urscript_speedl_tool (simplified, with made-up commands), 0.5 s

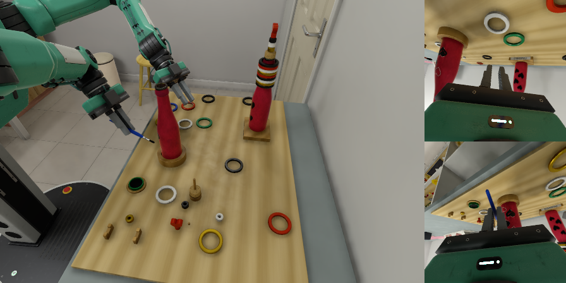R -243 434 510, 51 80 -31, 51 1 86, 8. L -79 422 651, 56 61 -56, 70 1 71, 16. Base. Camera 542, 0 69 73, 100 -1 0

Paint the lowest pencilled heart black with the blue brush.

right: speedl(in_tool([-0.013, -0.117, 0.031, -0.13, 0.54, -0.35]), a=5)
right: rq_move(255)
left: speedl(in_tool([0.000, 0.000, 0.000, 0.00, 0.00, 0.00]), a=5)
left: rq_move(218)
set_base([0.000, 0.000, 0.000])
